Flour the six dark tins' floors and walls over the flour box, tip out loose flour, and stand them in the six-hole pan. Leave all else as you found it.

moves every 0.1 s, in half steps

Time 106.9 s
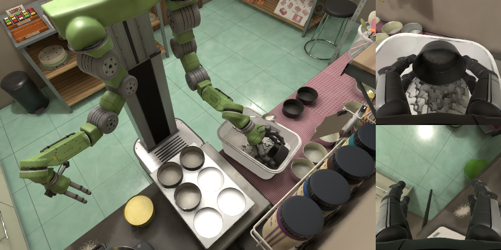C555 R353735338500600500597500474126t518426647i518574647m482574647r482426647e391693401 L569728369569556453443500418088t519554648i518450646m482447647r482556646e492706466

L499556502
L489538511
L482526519
L478520526t500484500i500529497m500530498r500466498
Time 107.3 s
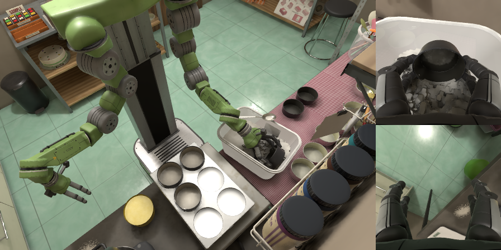C555 R352735338500600500597500474126t518426647i518574647m482574647r482426647e391693401 L567734371569554452443500418088t519554648i518450646m482447647r482556646e490709469

L475516527501500503500t500483499
L472514528
L472510528503498503500
L475506527
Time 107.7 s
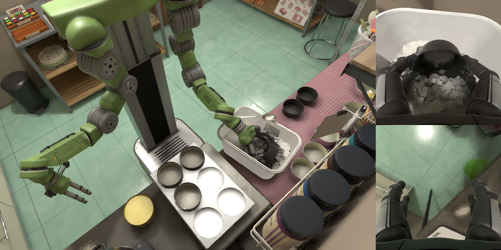C555 R353735338500600500597500474126t518426647i518574647m482574647r482426647e391693401 L562735375569554452443500418088t519554647i518450646m482447647r482556646e487710475

L478500526503500503500
L481492523505500508500
L487486517511500515500
L497474507519500524500
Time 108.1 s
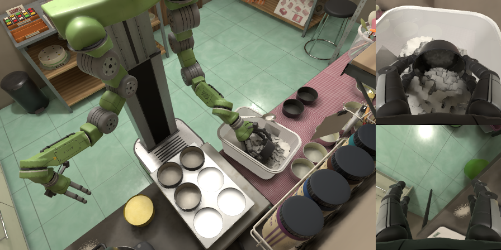C555 R353735338500600500597500474126t518426647i518574647m482574647r482426647e391693401 L559733379565561455443500418088t519554647i518450646m482447647r482556646e486709477

L504466500523500534500
L508458495526500538500
L509454493524498539500
L508446495511486540500
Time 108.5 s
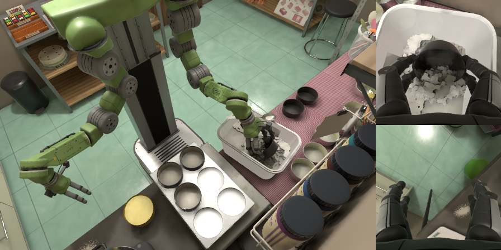C555 R353735337500600500597500474126t518426647i518574647m482574647r482426647e391693401 L560725377546583468444499417087t519554647i518450646m482447647r482556646e494700463

L510438497493472540500
L511430498470450540500
L510426497453432540500
L507436498456436533500
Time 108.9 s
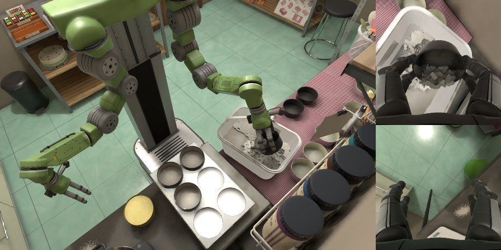C555 R353735338500600500597500474126t518426647i518574647m482574647r482426647e391693401 L561710376534586462484466407087t519554647i518450646m482447647r482556646e502693456

L506454500466452523500
L504476501481474512500
hold
hold
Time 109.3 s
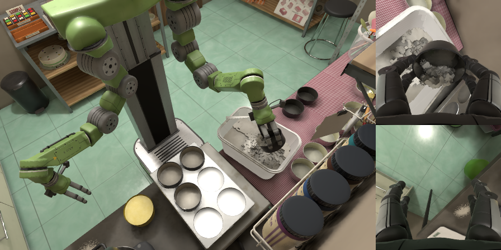C555 R353735338500600500597500474126t518426647i518574647m482574647r482426647e391693401 L562706376533584458502455411087t519554647i518450646m482447647r482556646e503693456

L499498502
hold
hold
hold
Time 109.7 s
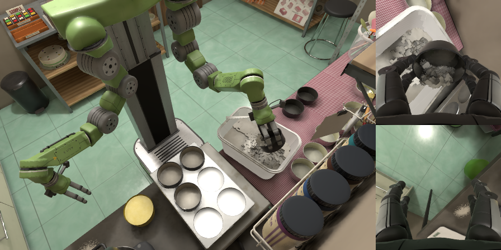C555 R353735338500600500597500474126t518426647i518574647m482574647r482426647e391693401 L562706376534584458502455411087t519554647i518450646m482447647r482556646e503693456

hold
L505500504487480501500
L509500505470456501500
L512502509450432503500
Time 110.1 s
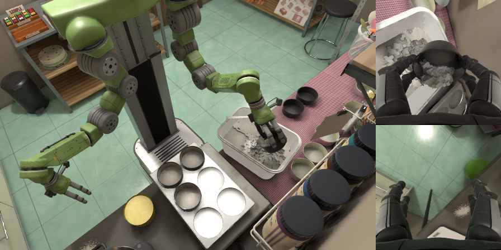C555 R353735337500600500597500474126t518426647i518574647m482574647r482426647e391693401 L563706376540580455516446417087t519554647i518450646m482447647r482556646e501696458

L515504510435416501500
L518504509427412501500
L518502504425414500500
L515502501429420514500
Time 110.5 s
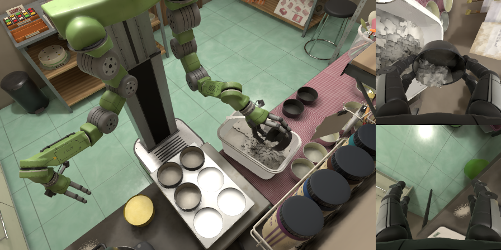C555 R353735338500600500597500474126t518426647i518574647m482574647r482426647e391693401 L568707377571555456554417484087t519554647i518450646m482447647r482556646e493707466

L511500500430428534500
L509496499435436559500
L506494496443442579500
L503490493454438583500
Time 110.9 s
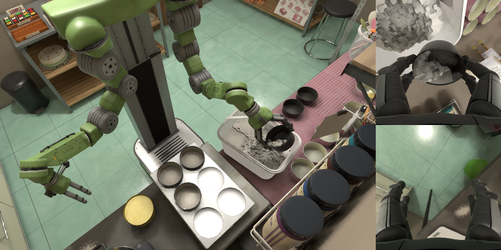C555 R353735338500600500597500474126t518426647i518574647m482574647r482426647e391693401 L569706376562568462577457547087t519554647i518450646m482447647r482556646e497705459

L501490492464428580500
L498488493463416565500
L498486495460406545500
L495486496457402529500
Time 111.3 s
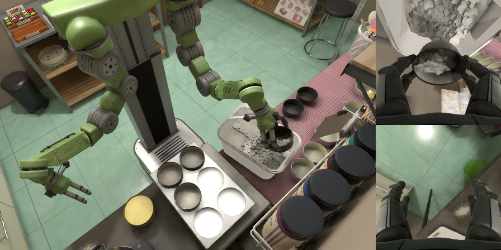C555 R353735337500600500597500474126t518426647i518574647m482574647r482426647e391693401 L569705374549583474538506592087t519554647i518450646m482447647r482556646e505696447

L493484495452404519500
L493486497440426495500
L493488502432446464500
L492490505429464444500
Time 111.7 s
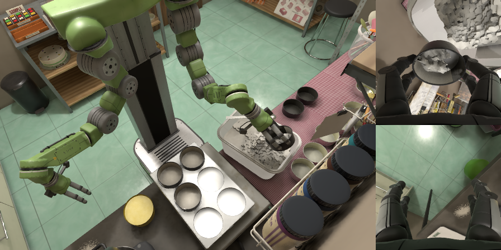C555 R353735337500600500597500474126t518426647i518574647m482574647r482426647e391693401 L568702373566569472495542591087t519554647i518450646m482447647r482556646e499703449

L490486503432478430500
L492482499467496417500
L491478495510508410500
L493470491549506409500
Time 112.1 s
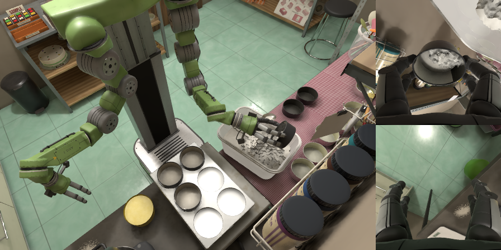C555 R353735338500600500597500474126t518426647i518574647m482574647r482426647e391693401 L567696373593509464526554580087t519554647i518450646m482447647r482556646e488715464

L495464490572500411500
L500476496587496426500
L502498501599492445500
L505520504608490462500
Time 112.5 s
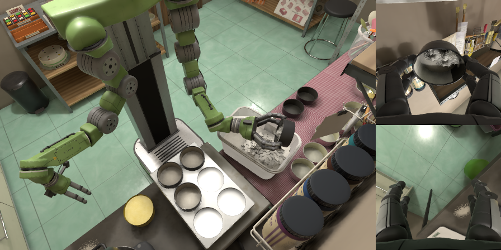C555 R353735338500600500597500474126t518426647i518574647m482574647r482426647e391693401 L567692371592487464533476592087t519554647i518450646m482447647r482556646e488716466

L504536506612488474500
L504548506616490481500
L505552504618494487500
L504544501618504488500
